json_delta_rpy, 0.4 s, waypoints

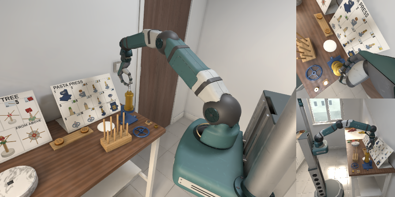R 609 -272 1147, -60 -5 -80, 80 6 -60, 16, tips 15 31 123, 24 59 125, 6 65 126. Base. Camera 78 519 1528, 39 -80 -45, -88 -47 8

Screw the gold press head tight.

{"arm": {"position": {"x": -2.0, "y": -2.8, "z": -1.2}, "rotation": {"roll": -0.1, "pitch": 0.1, "yaw": -51.7}, "grip": 0.01, "thumb": {"thumb_x": 1.8, "thumb_y": 15.4, "thumb_z": -4.6}, "index": {"index_x": -1.2, "index_y": -5.5, "index_z": -1.8}, "middle": {"middle_x": -0.6, "middle_y": -12.8, "middle_z": -4.9}}}
